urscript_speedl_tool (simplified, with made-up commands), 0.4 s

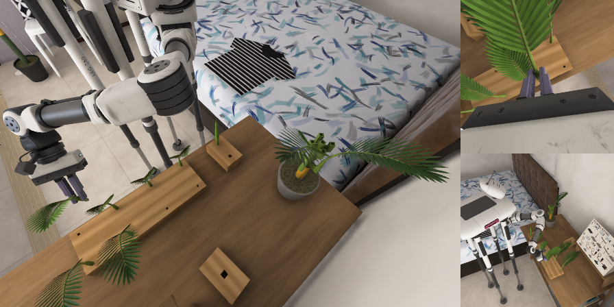R -408 563 202, 26 79 -56, -90 0 -43, 11. Base. Camera 754, 1 85 52, 100 -2 0

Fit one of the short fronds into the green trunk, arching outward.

speedl(in_tool([0.046, -0.184, -0.140, -0.19, -0.43, 0.33]), a=5)
rq_move(255)
set_base([0.000, 0.000, 0.000])
